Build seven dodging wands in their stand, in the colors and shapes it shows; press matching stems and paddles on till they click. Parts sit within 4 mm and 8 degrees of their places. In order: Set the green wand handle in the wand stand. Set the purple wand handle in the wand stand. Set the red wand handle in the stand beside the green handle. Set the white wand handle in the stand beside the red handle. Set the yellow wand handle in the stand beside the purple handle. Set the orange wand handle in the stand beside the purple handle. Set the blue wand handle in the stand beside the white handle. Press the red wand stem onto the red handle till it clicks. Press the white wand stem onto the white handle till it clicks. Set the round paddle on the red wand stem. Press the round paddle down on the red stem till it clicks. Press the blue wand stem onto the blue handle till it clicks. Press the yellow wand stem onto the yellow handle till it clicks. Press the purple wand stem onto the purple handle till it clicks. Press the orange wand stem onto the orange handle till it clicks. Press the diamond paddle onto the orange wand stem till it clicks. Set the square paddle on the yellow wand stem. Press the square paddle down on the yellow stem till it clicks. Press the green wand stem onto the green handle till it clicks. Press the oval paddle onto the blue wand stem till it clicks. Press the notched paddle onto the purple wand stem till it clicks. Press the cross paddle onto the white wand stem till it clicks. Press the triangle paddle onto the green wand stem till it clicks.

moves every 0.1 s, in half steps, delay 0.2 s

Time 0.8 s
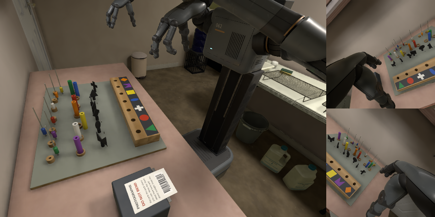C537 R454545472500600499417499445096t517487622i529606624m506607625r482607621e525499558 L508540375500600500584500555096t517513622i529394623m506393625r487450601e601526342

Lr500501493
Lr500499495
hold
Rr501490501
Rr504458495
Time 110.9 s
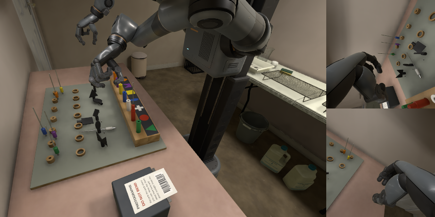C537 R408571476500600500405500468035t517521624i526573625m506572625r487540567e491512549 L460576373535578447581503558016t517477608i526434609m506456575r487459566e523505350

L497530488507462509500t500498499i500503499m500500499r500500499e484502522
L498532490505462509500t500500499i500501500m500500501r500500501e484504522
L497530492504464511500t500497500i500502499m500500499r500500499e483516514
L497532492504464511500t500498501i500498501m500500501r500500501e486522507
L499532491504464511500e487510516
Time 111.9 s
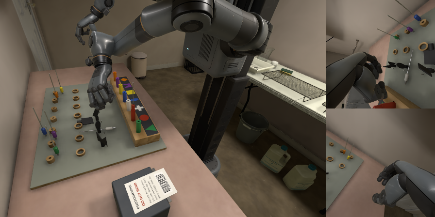C537 R408571477500600500405500468035t517521624i526573625m506572625r487540567e491512549 L458593369544589484524505597011t517473608i526434609m506456575r487459567e515510359

L500530496500462511500
L502530496500464511500
L502528496498464510500
L502528496496464509500
L501526498496464509500e492512514
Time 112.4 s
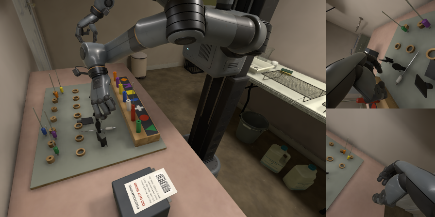C537 R408571477500600500405500468035t517521624i526573625m506572625r487540567e491512549 L458602368537593499488506599011t517473608i526434609m506456575r487459567e512518360

L503522499495464511500e489500519
L501520498495464511500e494502515
L500520500495468507500e494514513
L501524498496478505500
L501526498498488504500
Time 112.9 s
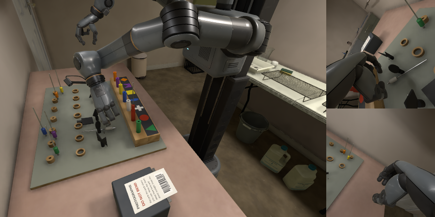C537 R408571477500600500405500468035t517521624i526573625m506572625r487540567e491512549 L458609368528596506455507589011t517473608i526434609m506456575r487459567e510522363

L503518499
hold
hold
hold
L500514500
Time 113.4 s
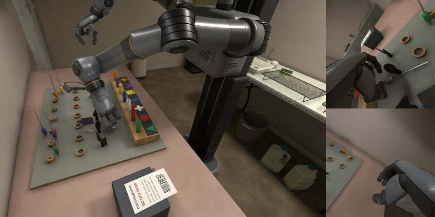C537 R408571477500600500405500468035t517521624i526573625m506572625r487540567e491512549 L458613368525596507448508585011t517473608i526434609m506456575r487459567e509525364

L500526500
L500528500
L498520499
L500510500
hold
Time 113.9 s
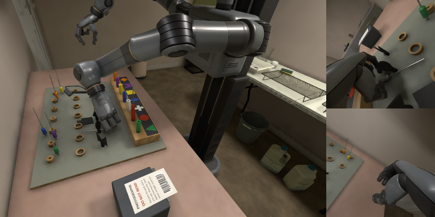C537 R408571477500600500405500468035t517521624i526573625m506572625r487540567e491512549 L458618368525596507448508585011t517473608i526434609m506456575r487459567e509528365

hold
hold
L500502500
L500506500
L500506500
L500506500
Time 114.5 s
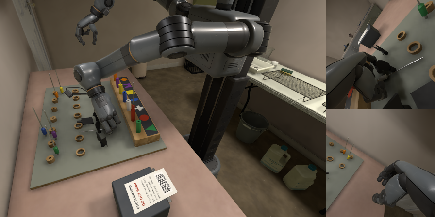C537 R408571477500600500405500468035t517521624i526573625m506572625r487540567e491512549 L458619368525596507448508585011t517473608i526434609m506456575r487459567e509529365

L502506501
L502508501
L501506498
L500500500
hold
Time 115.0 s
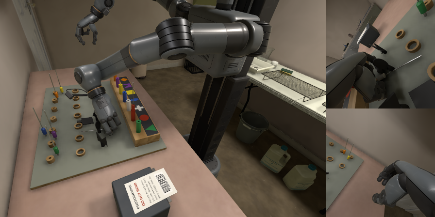C537 R408571477500600500405500468035t517521624i526573625m506572625r487540567e491512549 L458621368525597507448508585011t517473608i526434609m506456575r487459567e508530366

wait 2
Li500500499
Lt500501500
L501500498t500498500i500503500
Lt500496500i500504500
Li499505500
Lt500497500i499505500
Lt500498500i500505500
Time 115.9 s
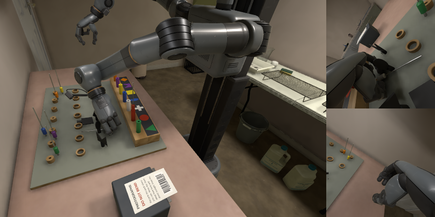C537 R408571477500600500405500468035t517521624i526573625m506572625r487540567e491512549 L458621368525596507448508585009t517471608i525437609m506456575r487459567e509530365

Li500505500
Lt500498500i500505500
Lt500501500i500501500
Lt500499499i500501499m500500499r500500499
Lt501497498i500502498m500500497r500500497
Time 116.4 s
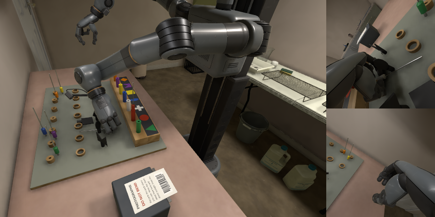C537 R408571477500600500405500468035t517521624i526573625m506572625r487540567e491512549 L458621368525596507448508585002t517468608i525444609m506456575r487459567e509530365

hold
Lt501496499i500504499m500500497r500500497
L500500500m500500497r500500497
Lm500500497r500500497
Li500504498m500500497r500500497
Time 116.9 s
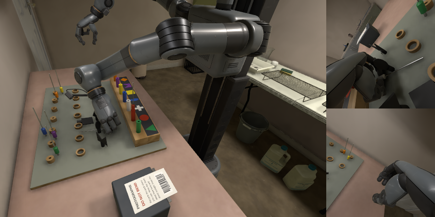C537 R408571477500600500405500468035t517521624i526573625m506572625r487540567e491512549 L458621368525596507448508585001t517467607i525444609m506456572r487459564e509530365

Lm500500497r500500497
hold
Lm500500497r500499498
hold
hold
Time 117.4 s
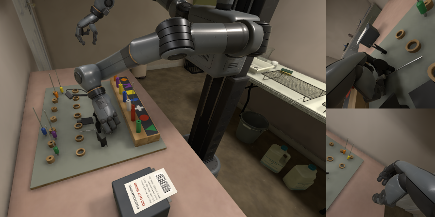C537 R408571477500600500405500468035t517521624i526573625m506572625r487540567e491512549 L458621368525597507448508585001t517467607i525445609m506456567r487459559e509531365

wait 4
L498496504498510499500
L497490507498518499500
L497484507500520500500
L499482506500520500500
L500480504500514500500
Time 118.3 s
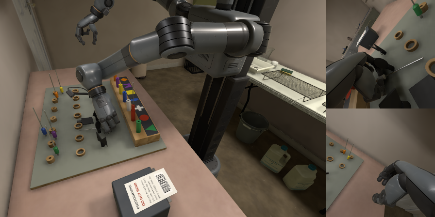C537 R408571476500600500405500468035t517521624i526573625m506572625r487540567e491512549 L458620369526596504454508588001t517467607i525445609m506456565r487458558e508529366

L499482502500506500500
hold
L500496500
hold
hold
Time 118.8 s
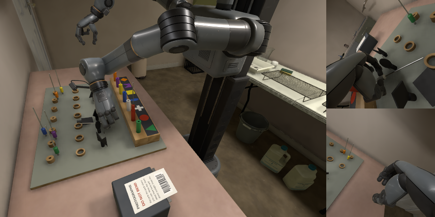C537 R408571477500600500405500468035t517521624i526573625m506572625r487540567e491512549 L457615370526596502463508593001t517467607i525445609m506456565r487458558e509525365

L500470500
L500440500500502500500
L500426500500506504500e514444487
L502426501499512508500
L504440502499520513500
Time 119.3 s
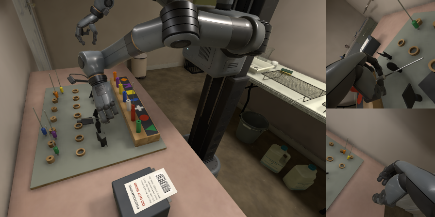C537 R407571477500600500405500468035t517521624i526573625m506572625r487540567e491512549 L457607370526597501464508593001t517467607i525445609m506456565r487458558e510521363

L506454502499528517500
L504460500500530520500
L504462500501530518500
L504462502501532518500
L506462502503532519500
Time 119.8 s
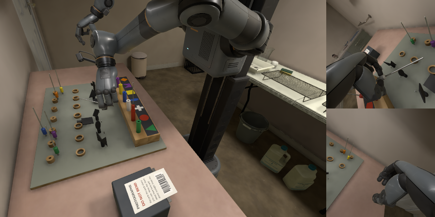C537 R408571477500600500405500468035t517521624i526573625m506572625r487540567e491512549 L458593370511599497485505599001t517467607i525445609m506456565r487458558e518506356

L506462501505532519500e551462468
L504462500507530520500
L504460500507530518500
L506460501507532518500
L506464501510532517500
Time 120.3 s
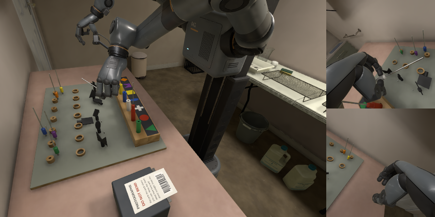C537 R408571477500600500405500468035t517521624i526573625m506572625r487540567e491512549 L458582370492600500514501599001t517467607i525445609m506456565r487458558e531496348

L506464501513532516500
L506462502513530516500
L506462502513530516500
L506462502513532514500
L507462503513532514500e570506474
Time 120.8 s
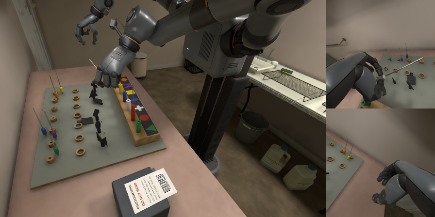C537 R408571476500600500405500468035t517521624i526573625m506572625r487540567e491512549 L459572371478597514543496590001t517467607i525445609m506456565r487458558e548494337

L507464503516532513500e568508479
L507464503517532512500
L507466505517532512500
L508466506518530510500
L509466508518530508500
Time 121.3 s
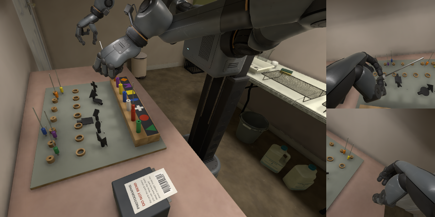C537 R408571477500600500405500468035t517521624i526573625m506572625r487540567e491512549 L461562373474590535568492572001t517467607i525445609m506456565r487458558e567497330

L510468511518532508500
L512470514519532506500
L513474514520532504500
L515480520520532504500
L518490523521532502500
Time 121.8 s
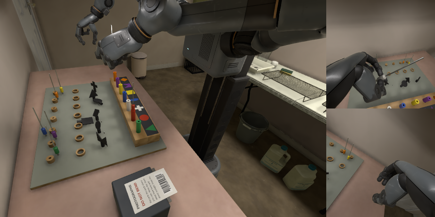C537 R408571477500600500405500468035t517521624i526573625m506572625r487540567e491512549 L464553377481580556587487547001t517467607i525445609m506456565r487458558e579499328

L520502524520532500500
L518514523520532500500
L515526522520532500500
L512532518519532497500
L511534516519532495500
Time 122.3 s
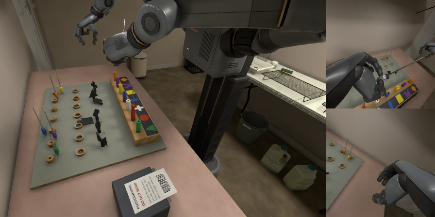C537 R408571477500600500405500468035t517521624i526573625m506572625r487540567e491512549 L469552383499568574597483517001t517467607i525445609m506456565r487458558e580501327

L507536514520532493500
L505538513520532493500
L504538511520532493500e448554489
L503538508518532493500e450566489
L501540507517532492500e446572494
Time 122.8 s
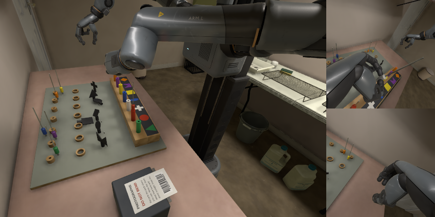C537 R408571477500600500405500468035t517521624i526573625m506572625r487540567e491512549 L472561388525553581596478484001t517467607i525445609m506456565r487458558e570509324

L499542506516532489500e444578500
L499542506516532487500e445578507
L499542506514532487500t500497499i500505497r500499500e444578513
L498540506514532487500e443576521
L497540503513530486500e442574529
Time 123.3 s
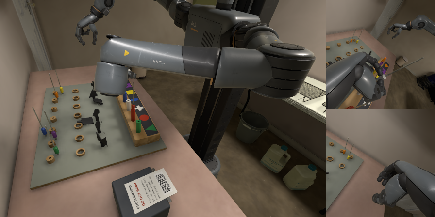C537 R408571477500600500405500468035t517521624i526573625m506572625r487540567e491512549 L473572389554536576584474453001t517467607i525445609m506456565r487458558e555529323

L498544504511528485500e444568535
L498552504507522490500e462566534
L499556502504512495500e476554526
L502538501e487530514
hold
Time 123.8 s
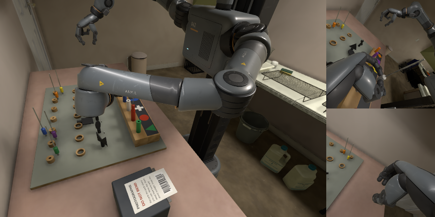C537 R407571477500600500405500468035t517521624i526573625m506572625r487540567e491512549 L473584390574522563567471431001t517468607i525445609m506456565r486457558e541548331

hold
hold
L499518502
L500534500
L500528500
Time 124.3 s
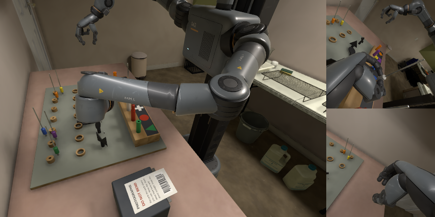C537 R408571477500600500405500468035t517521624i526573625m506572625r487540567e491512549 L474587390575521563566472431001t517468607i525445609m506456565r486457558e540552333

hold
hold
hold
L500500500498502499500
L498506499494502499500
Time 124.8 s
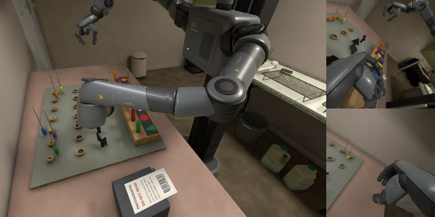C537 R408571477500600500405500468035t517521624i526573625m506572625r487540567e491512549 L474592390575521563566472431001t517468607i525445609m506456565r486457558e539554334

L496510500491502501500
L497510501494502499500
L500510500
L500510500
L500512500
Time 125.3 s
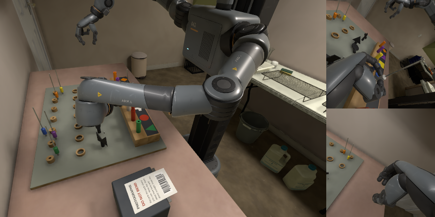C537 R408571477500600500405500468035t517521624i526573625m506572625r487540567e491512549 L473594390576524561565468431001t517468607i525445609m506456565r486457558e538554335

L502512501
L502512501
L500510500
hold
hold
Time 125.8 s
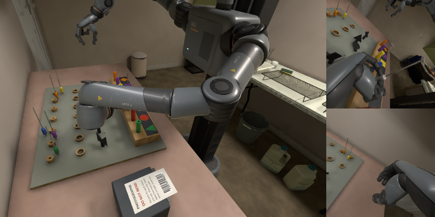C537 R408571477500600500405500468035t517521624i526573625m506572625r487540567e491512549 L473597390576524561565468431001t517468607i525445609m506456565r486457558e538555335

hold
Lt501493498i499507495m500500501r500501501
Lt502488495i499512492
L500502500t503484493i499515489m500499500r500500499
L500506500m500499499
L500510500i499516488m500500498
L501514498
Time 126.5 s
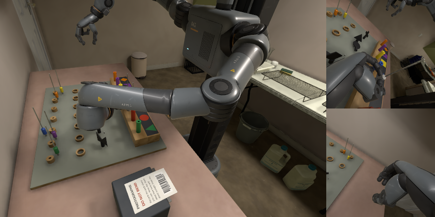C537 R408571477500600500405500468035t517521624i526573625m506572625r487540567e491512549 L473598390576524561565468431000t516466607i525445609m506456566r487458558e537556336

L501518498t503485494m500500499r500499499
L501520498
L501524498
L501524498t503484493i499515490
L498502499500500500500
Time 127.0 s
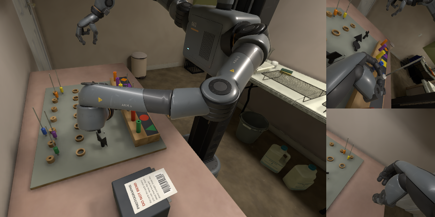C537 R408571477500600500405500468035t517521624i526573625m506572625r487540567e491512549 L473598390576524560565469431000t517466607i525445609m506455564r486457557e537556336

L499500497
L498502499501500498500
hold
hold
hold
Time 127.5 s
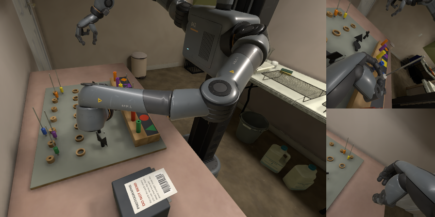C537 R408571476500600500405500468035t517521624i526573625m506572625r487540567e491512549 L473599390576524560565469431000t518466607i525445609m506455564r486457556e537557336

L503502499499498497500t502487494i499513491
L503500499t501495498i500505497
Lt500501500i500499500
hold
Lt500502500i500498500
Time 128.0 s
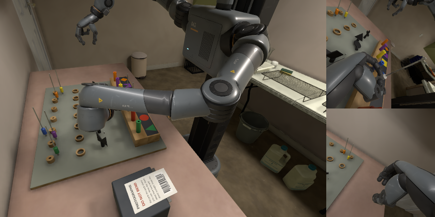C537 R408571477500600500405500468035t517521624i526573625m506572625r487540567e491512549 L473599390576524561565467432000t517466607i525445609m506455564r486457556e538556336

Lt500502500i500498500
Lt500505500i500494499m500500501r500501501
Lt500508501i501491500m500501505r500501505
Lt500505501i501493500m500502507r500503506
L497498497t500501500i500497500m500501507r500502507
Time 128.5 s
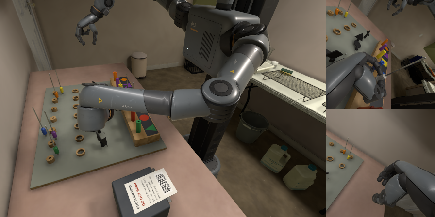C537 R408571477500600500405500468035t517521624i526573625m506572625r487540567e491512549 L473599390576524561565467432007t517471607i525439609m506455564r486457557e538556336

L478490480m500500506r500501505
L465478465497496503500
L469468471492488509500r500500502
L482464481488482517500
L489458491485478520500
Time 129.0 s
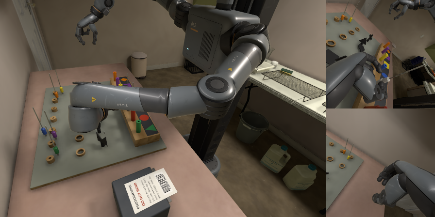C537 R407571477500600500405500468035t517521624i526573625m506572625r487540567e491512549 L468596385574526562567467434012t517473607i526434609m506457574r487460566e535555337

L491458496482474521500m500500501e548458460
L487462501481472520500
L485466504479474519500
L483468508479474517500
L480468511479474517500
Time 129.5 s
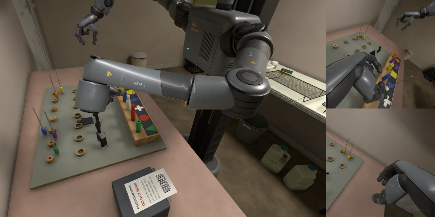C537 R408571476500600500405500468035t517521624i526573625m506572625r487540567e491512549 L463586384552548571585472456012t517473607i526434609m506457575r487460566e546546328

L478472515476474516500
L478478517475474513500
L476482520475474513500
L474486524476474511500
L476492526476474511500
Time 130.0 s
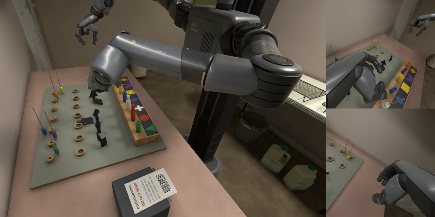C537 R408571477500600500405500468035t517521624i526573625m506572625r487540567e491512549 L457579387527569567596479484012t517473607i526434609m506457575r487460566e553535324

L476498526475472509500
L477502527473474506500
L477508529472474505500
L477514529472474505500
L477518527472474505500e455504520
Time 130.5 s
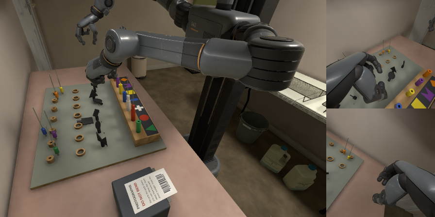C537 R408571477500600500405500468035t517521624i526573625m506572625r487540567e491512549 L450579394506585552598486511012t517473607i526434609m506457575r487460566e550527325

L480522522472472503500e446500529
L482524523471472501500e443504532
L484528522472474499500e440510537
L485530520473474497500e441504542
L488534517472474494500
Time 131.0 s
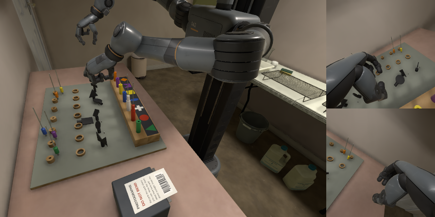C537 R408571476500600500405500468035t517521624i526573625m506572625r487540567e491512549 L444585400495596527592494538012t517473607i526434609m506457575r487460566e537527332

L489534515472474494500
L491534516473474493500
L492536514473474491500
L493536512474474489500
L493536510475474487500
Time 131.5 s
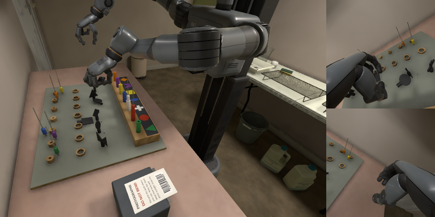C537 R408571477500600500405500468035t517521624i526573625m506572625r487540567e491512549 L441595403497600501580502560012t517473607i526434609m506457575r487460566e521529346

L494536508476474485500
L492534508476474485500
L493532506477476483500
L496530505478476484500
L497528503480476485500
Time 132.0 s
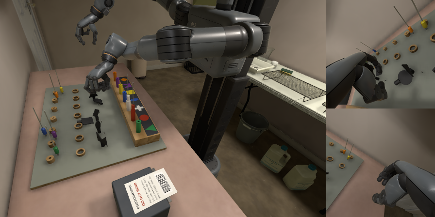C537 R408571477500600500405500468035t517521624i526573625m506572625r487540567e491512549 L439604405513597479564509577012t517473607i526434609m506457575r487460566e509534366

L497526501483478484500
L499526502490486489500
L499526502493492495500
L500518500
L501506498500500500500
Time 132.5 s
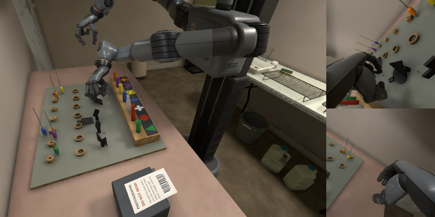C537 R407571477500600500405500468035t517521624i526573625m506572625r487540567e491512549 L439612405530590469550513585012t517473607i526434609m506457575r487460566e504542385

hold
hold
L500512500e499500506
L500526500500498500500
L500528500
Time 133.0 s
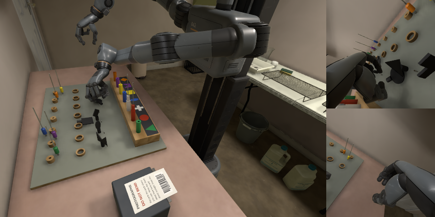C537 R408571477500600500405500468035t517521624i526573625m506572625r487540567e491512549 L439613405531590468550513586012t517473607i526434609m506457575r487460566e504543387

L502520501500498500500
L500510500
hold
hold
hold
